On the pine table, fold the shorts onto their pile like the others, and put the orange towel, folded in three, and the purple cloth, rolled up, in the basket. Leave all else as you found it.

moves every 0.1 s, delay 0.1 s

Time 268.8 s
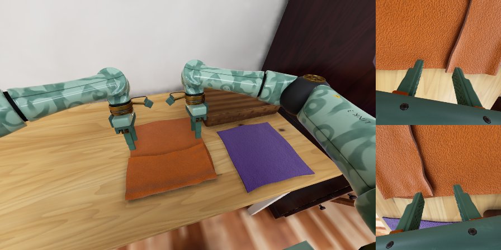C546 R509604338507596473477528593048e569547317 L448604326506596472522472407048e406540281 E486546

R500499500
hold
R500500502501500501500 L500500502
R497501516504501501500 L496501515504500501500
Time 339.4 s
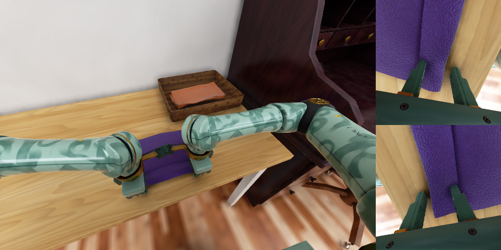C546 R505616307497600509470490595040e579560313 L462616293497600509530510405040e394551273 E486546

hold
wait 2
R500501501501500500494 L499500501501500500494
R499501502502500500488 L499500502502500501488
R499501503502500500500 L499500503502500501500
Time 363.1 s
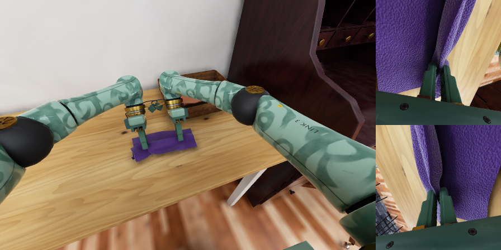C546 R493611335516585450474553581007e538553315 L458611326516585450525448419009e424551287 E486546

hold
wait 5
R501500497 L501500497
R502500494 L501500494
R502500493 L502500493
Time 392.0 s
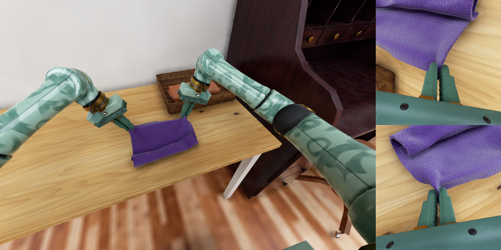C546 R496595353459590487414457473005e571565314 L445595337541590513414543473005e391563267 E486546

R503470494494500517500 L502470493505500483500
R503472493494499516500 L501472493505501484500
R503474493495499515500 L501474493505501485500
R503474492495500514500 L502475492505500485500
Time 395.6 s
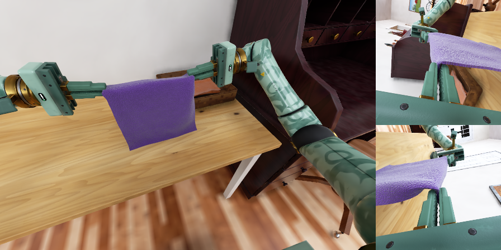C546 R500548343406515471485401495005e585575305 L448548326594515530486599495005e383577249 E486546

hold
hold
hold
hold
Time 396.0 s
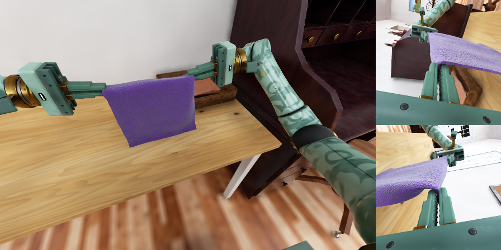C546 R500548343406515471485401495005e585575305 L448548326594515530486599495005e383577249 E486546

hold
hold
hold
hold
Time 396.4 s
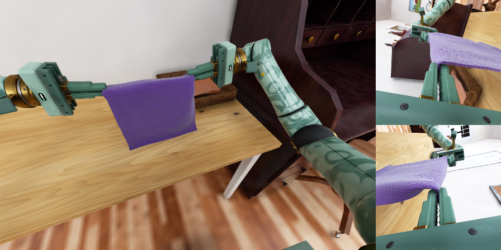C546 R500548343406515471485401495005e585575305 L448548326594515530486599495005e383577249 E486546

hold
hold
hold
hold
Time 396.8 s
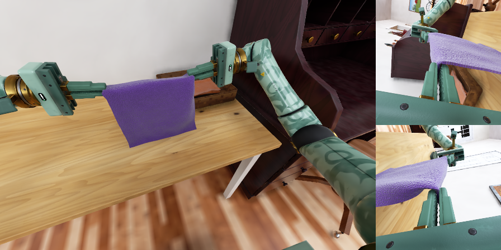C546 R500548343406515471485401495005e585575305 L448548326594515530486599495005e383577249 E486546

hold
hold
hold
R500499499494500500500 L500499499495500496500
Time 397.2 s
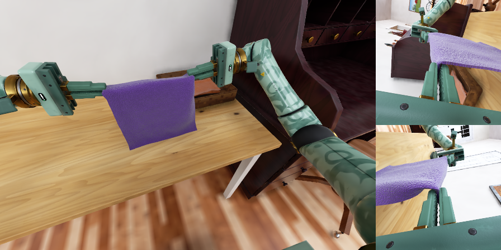C546 R500548343406515471485401495005e585575305 L448548326594515530486599495005e383577249 E486546

R499499498487501499500 L501499499489499493500
R499499499484501499500 L501500500486499492500
R500499499484501499500 L501499499487499492500
R500500499485501499500 L501499499487498492500e496499495
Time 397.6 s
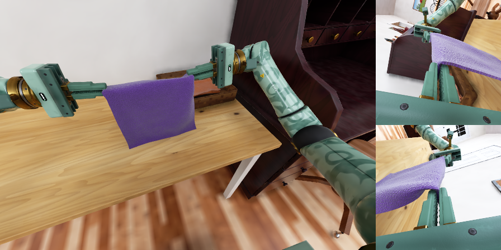C546 R499548342405512470485402510005e586576305 L448548326595511529494598483005e383577249 E486546

R499499499485501499500 L501499500487498492500
R499499499484501499500 L501499500487499492500
R499500499484501499500 L501500500487499492500
R500500499485501497500e500503498 L501500499486499493500
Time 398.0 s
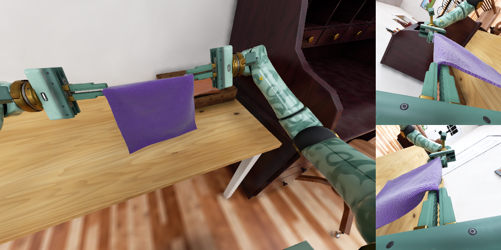C546 R499548342405506469484407533005e587576304 L449548327595506530505593464005e382577247 E486546

R500500499485501496500 L501500499485499494500
R500500499484501495500e500501499 L500500499484500494500
R500500499484500495500 L500500499484500494500
R500500499485500496500e499501500 L500500500485500495500
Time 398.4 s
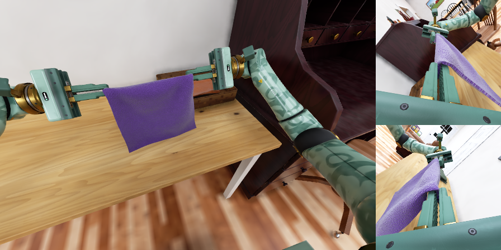C546 R499548342405504470480418554005e587577304 L449548327595503530515582445005e381576246 E486546

R500500500485501496500e498503499 L501500499485500495500e501501500
R500500500484501495500 L501500499485499495500
R500500499484500495500e499502500 L501500499484499495500
R500500499484500495500e497504500 L500500499484500495500e500500500
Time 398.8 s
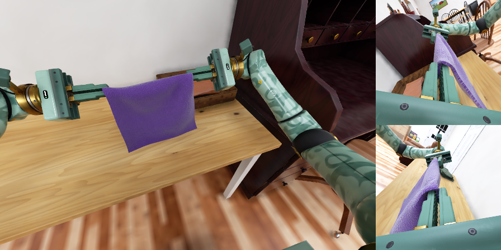C546 R499548342405503470476434571005e587578303 L449549327595503530521566428005e380576246 E486546

R500501499484500495500 L500500500484500495500e503504501
R500500499485500496500 L500500500485500495500
R500500499485500496500e500501499 L500500499485500495500e501502500
R500501500484501495500e498504499 L500501499485499494500
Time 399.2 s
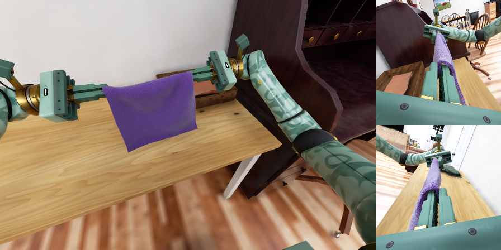C546 R499549342405502470472454584005e587578303 L449549327595503530526546415005e381576246 E486546

R500501500484501495500 L501501500484499494500e501502499
R500500499484500495500 L501500499484500495500
R501499499483500495500e501499500 L500500499483500495500e500500500
R500501499482500494500e498503500 L499501499482500494500
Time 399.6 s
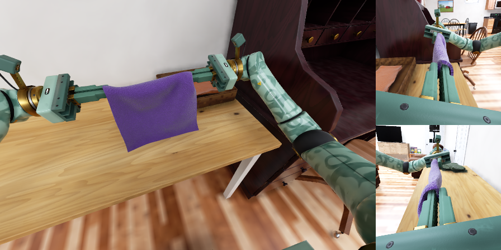C546 R499549342405502470470477593005e587578303 L449549327595502530529523407005e381576246 E486546

R500501499482500494500 L500501500482500494500e500501500
R500500499483500494500e500501500 L500500500483500495500e501502501
R501500499483500494500 L501500499483500495500e502503500
R500501500482500495500e499501499 L500500499482500494500
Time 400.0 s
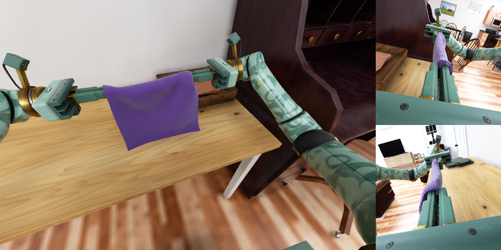C546 R499549342405502470470504595005e587578303 L449550327595502530530496405005e381577245 E486546

R500500500482501495500e498502499 L500500499482500494500e500501499
R500501499483500494500e498504499 L500501499482500495500e502503500
R500501499483500494500 L501501499483500495500
R500500500483500494500 L501501500483500494500
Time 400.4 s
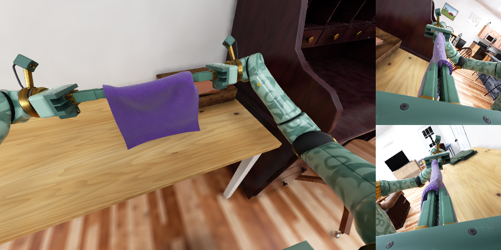C546 R499550342405502470472531591005e586579303 L449550327595502530529468410005e381577245 E486546

R501500499482500494500e501499500 L500500499482499494500e499499499
R501500499482501495500 L499500499482499494500
R500501499482501495500e500502499 L500501499482500495500e500500499
R500501500483500494500e498502500 L500501500483500495500
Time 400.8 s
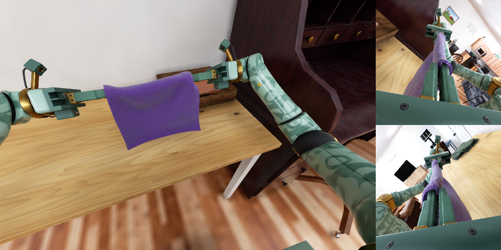C546 R499551342405502470476556579005e587579303 L449551327595502531526444422005e381577245 E486546

R500501500484500495500e496503500 L500500500484500495500e502503501
R500500499490500497500 L500500499490500496500
R501499499496500499500
R501499499
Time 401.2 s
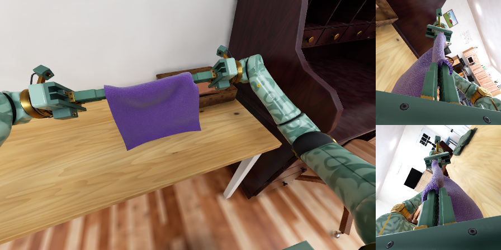C546 R499551342405502470481573565005e586579302 L449551327595502530522427436005e381578245 E486546

hold
hold
hold
hold
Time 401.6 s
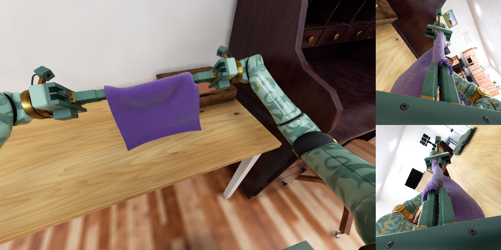C546 R499551342405502470481574565005e587579302 L449551327595502530522426436005e381578245 E486546

L501498499
hold
hold
L500500500499500500500
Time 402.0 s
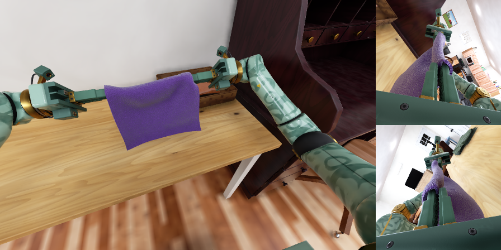C546 R499551342405502470481574565005e587579302 L449551326595502530522427436005e381578245 E486546

hold
hold
R500499499499500499500 L500499499499500500500
R500500500493500497500 L499500499493500498500
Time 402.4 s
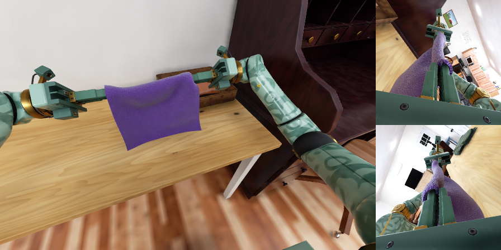C546 R499551342405502470481574565005e587579302 L449551327595502530522426436005e381577245 E486546

R501500500486500496500e500501500 L499501499487500496500e500501498
R502501500483500495500e498504499 L498501499484499495500e501503499
R502501500483500494495 L499501499483500494500
R502501500483500494500e500501499 L499500498483500494500e500501499
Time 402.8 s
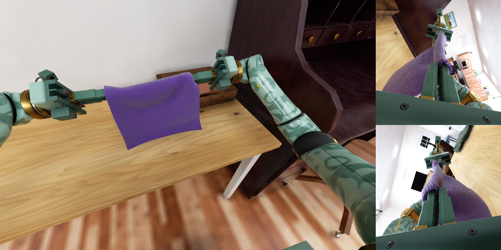C546 R499551342405502470485584552005e586580302 L449551326595502531518416449005e381578245 E486546

R502501500483501495500 L498501498482500495500e501502499
R501501499483501495500e501501499 L499501499483500495500
R501501499483500495500 L500501500483500495500
R501502500483500494500e500501500 L500501499483500494500e499499499
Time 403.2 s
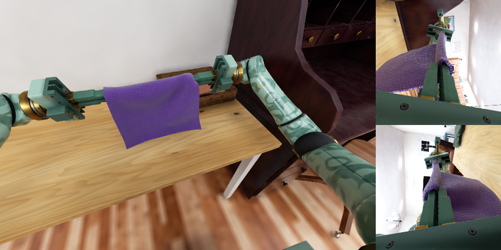C546 R500552343405502470493595529003e587580302 L448552326595502530511405472005e381578244 E486546

R500502500483500494500 L499502499483500495500e501503499
R500502499483500495500e499502499 L500502499484500495500
R501501499483501495500e499503499 L500501499484499495500e501502499
R501501499483501495500e498503499 L500501499483499495500
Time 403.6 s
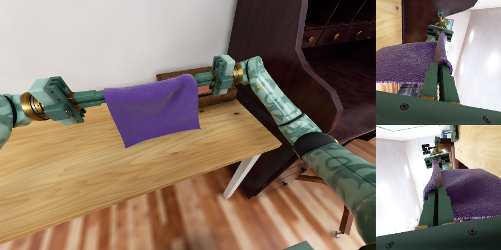C546 R500553342405502470500600505003e587580302 L448553326595502530503400496005e381578244 E486546

R500501500483500494500 L500502499483500494500e500501499
R500501500483500494500 L500502500483500494500
R500502500484500495500e501501500 L500502500483500495500e501502500
R501502499484500495500e497504498 L500501499484500495500
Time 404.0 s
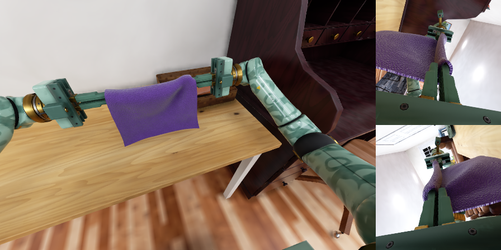C546 R500554343405502470509598480003e588580302 L448554326595502530495402521005e381578244 E486546

R500502499483500495500 L500502499484500495500e501502499
R500501499483501494500 L499501499483500495500e501503499
R501501500483501494500e502500500 L500501499483500495500
R501501500483500495500 L500501499483500494500e500501499
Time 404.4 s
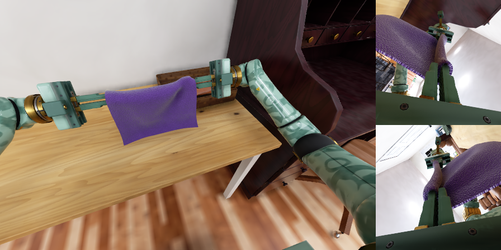C546 R500555342405502470516589457003e588580302 L448555326595502530488411544005e381579244 E486546

R500501499483500495500e498501499 L500501499484500494500
R500502499483500494500e498502499 L500502500484500495500e500501499
R501502499484500494500e498503499 L500502500483499495500e501502500
R501502500483501495500 L500502499483499495500
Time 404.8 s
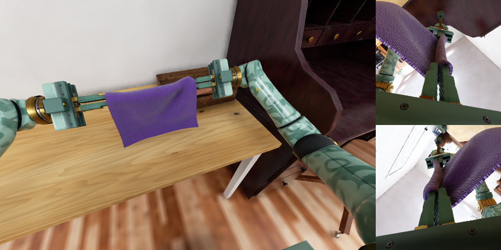C546 R500556343405502470522574436003e587581301 L448556326595502530481426564005e381579243 E486546

R500501500484501495500 L500501499485500495500e500501499
R500500499490500497500 L500500499491500497500
L500500500496500499500
hold
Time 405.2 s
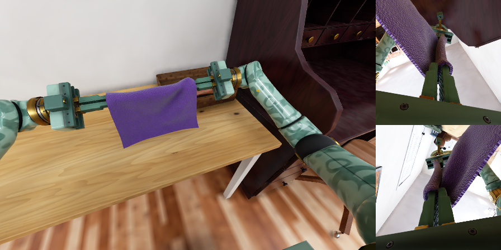C546 R500557342405502470526558422003e588581301 L448556326595502530476442578005e381579243 E486546

hold
hold
hold
hold
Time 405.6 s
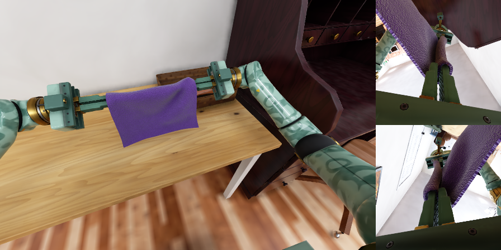C546 R500556342405502470526558422003e588580301 L448556326595502530476443578005e381579243 E486546

L500499499
hold
hold
hold
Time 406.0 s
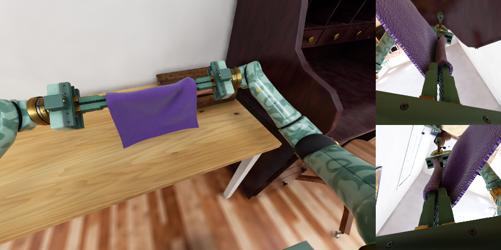C546 R500556342405502470526558422003e588581301 L448556326595502530476443578005e381579243 E486546

hold
hold
hold
hold
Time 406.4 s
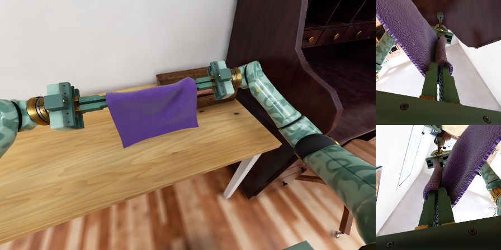C546 R500556342405502470526558422003e588581301 L448556326595502530476443578005e381579243 E486546

R500502502494500497500e496502500 L499502501494500498500
R499504504488501495500 L499504503488500496500e503502502
R498506505485501494500e496501501 L498505505484499496500e505505503
R499506504485501494500e498499502 L499506504484499496500
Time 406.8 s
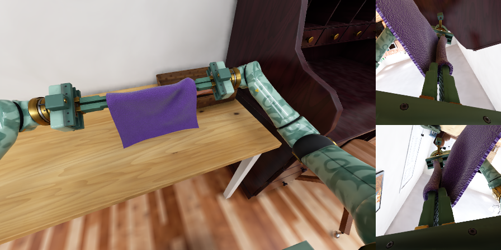C546 R499557343405503470527550418003e587581301 L448557327595502530475450583005e381579244 E486546

R499505504485501494500e497500502 L499505504485500496500
R499505504485501494500e495501502 L499505504485500496500e501499503
R498505504485500494500 L499505504484499496500e503502503
R499505504485500495500 L499506504484499496500e502501502
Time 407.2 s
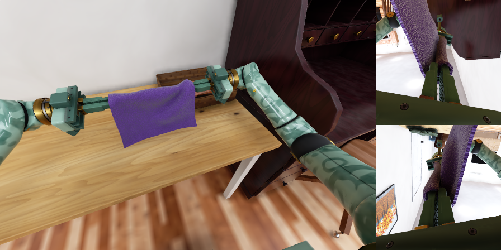C546 R499560345405504470529528409003e585581302 L447560329595504530472472592005e382580245 E486546

R499505504485501494500 L498505504485499496500e500498503
R499506504485501494500 L499505504485500496500
R498505504485501494500 L499505504485500496500
R498505505485501494500 L499506505485499497500
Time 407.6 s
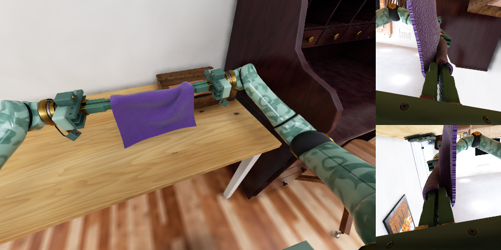C546 R498563347405505470530505405003e585579303 L447562331595505530470495595005e383579246 E486546

R498507507486501493500 L498506507485498498500
R497508509487502492500 L497509509484498500500
R496510511488502490500 L496510511484498501500
R496510511488502490500 L496510511484498501500
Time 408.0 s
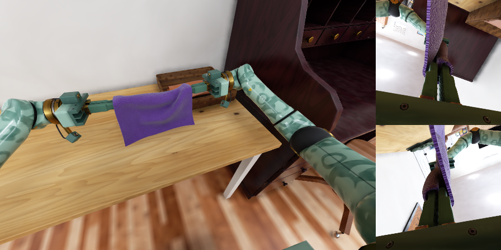C546 R497566350405509471528483406003e585577305 L446566334595509531468517593005e382576248 E486546

R496509511487502490500 L497509511484498500500
R497509511487503490500 L497509510484498501500
R497509510487503490500 L497510510484498501500
R497510508488502490500 L498510509485498501500
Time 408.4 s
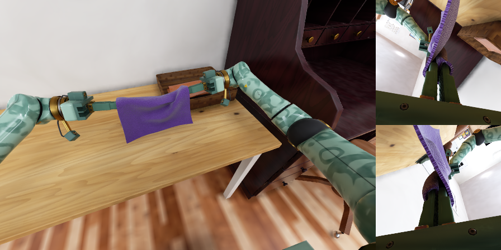C546 R495570355406517471521462410003e582572308 L444570339594517531465538586005e382572252 E486546

R499513501490502492500 L500513501488498501500
R502515492493502494500 L502515492491498501500
R505517486495502495500 L504517486492498501500
R505517486495501496500 L505516485493498500500
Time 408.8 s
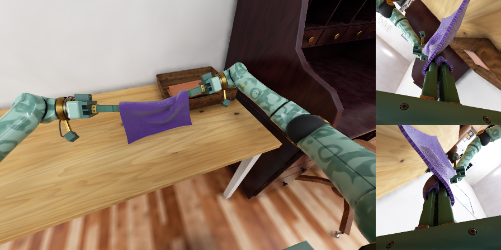C546 R495576356407524471513447416003e582571309 L444576340593523530462553576005e382571253 E486546

R505518486494501496500 L504517486493498500500
R505517486494502495500 L504517486493498501500
R505516485495502495500 L505517485493498501500e493498489
R505517485495502494500 L506517484493499502500
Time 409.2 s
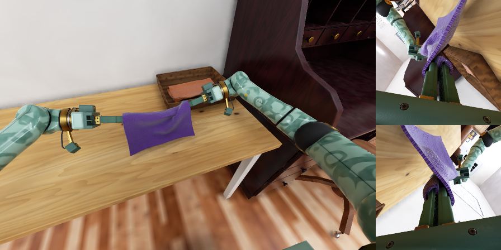C546 R497583350408527471507440421003e587574305 L446583334591527530460560569005e380572247 E486546

R505517485495502494500 L505517484493498502500
R505517484495502494500 L505517484493498502500
R505517484495502494500 L505517484493498502500
R505518484495502494500 L505516484492498502500
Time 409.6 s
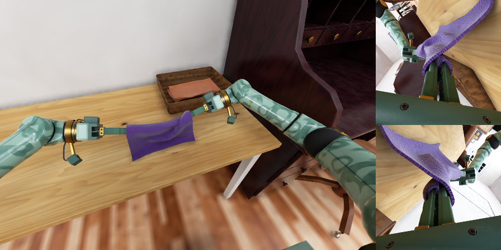C546 R499591344410533472499434425003e593576301 L448591328590533529456566561005e377572243 E486546

R506517485495502494500 L505517484492498502500
R505516485495502495500 L504516485493498502500
R503509490497502497500 L502510490
L501503496
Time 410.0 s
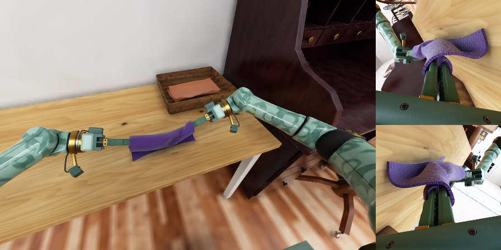C546 R501598338412538472492429430003e599574299 L450598321588538528452571552005e375571239 E486546

R501500500500500499500
R501500500
hold
hold
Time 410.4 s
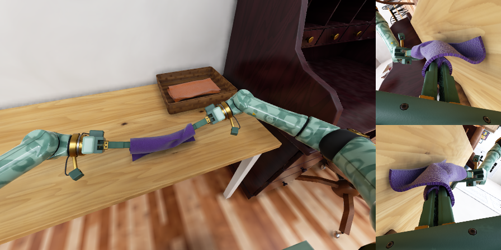C546 R501599337412539472490429431003e600573299 L450599320588539528452571551005e374571239 E486546

hold
R499490504501499502500 L499489504502501499500
R497480507503499504500 L498480507504501499500
R497475509503499504500 L497476509505502499500
R497475508503498504500 L497476508505502498500
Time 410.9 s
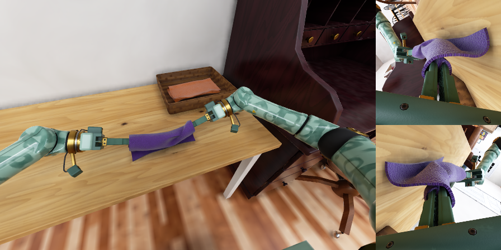C546 R501595338411537472493430429003e599572300 L450595322588537528453570554005e375570240 E486546

R497476509503498504500 L497475508505502498500
R497477510503498505500 L496477510505501498500
R495483515503499504500 L495483516505501498500
R493490521503499504500 L494491521504501499500
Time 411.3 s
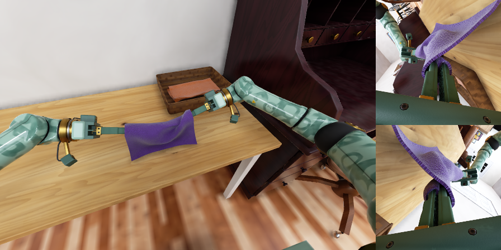C546 R500586342410533471499433426003e596570303 L448585326590533529456567560005e375568243 E486546

R492495525503499503500 L492495524504501499500
R492495525504499503500 L491495525504501499500
R492495525504499503500 L492495525505501499500
R492495525503499503500 L493495525505501500500
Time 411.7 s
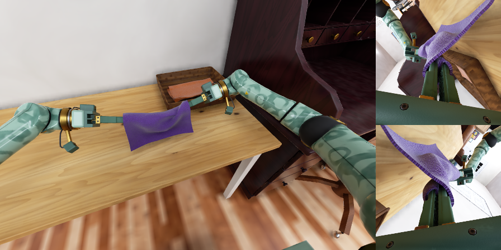C546 R496582352409530471503436423003e587569307 L445582336591529529459564565005e379569250 E486546

R492495525503499503500 L492496525504501500500
R492495523503500503500 L492495523504501499500
R495496514503500502500 L495496515
R498498505
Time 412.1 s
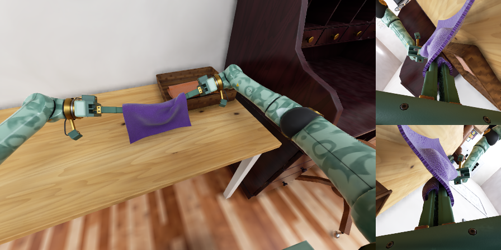C546 R493581363408527471507439421003e574566313 L442581346592527529461560569005e386568259 E486546

hold
hold
hold
hold
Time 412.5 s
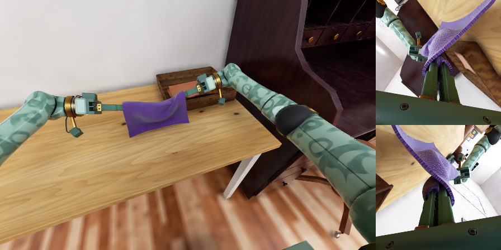C546 R493580364408527471508441420003e572565313 L442580348592526529461560570005e387568260 E486546

hold
hold
hold
hold
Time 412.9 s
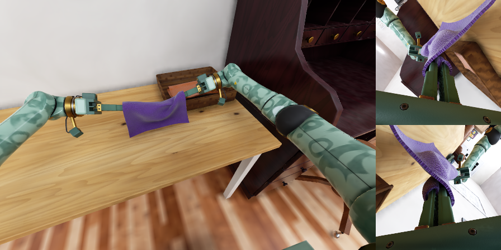C546 R493580364408527471508441420003e572565313 L442580348592526529461560570005e386568260 E486546

hold
hold
hold
hold
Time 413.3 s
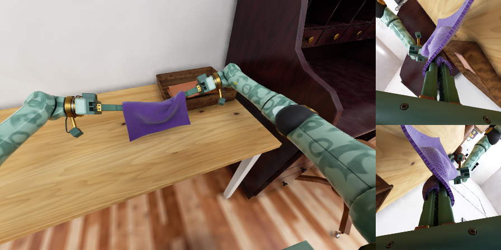C546 R493580364408527471508441420003e572565313 L442580348592526529461560570005e386568260 E486546

hold
hold
hold
hold
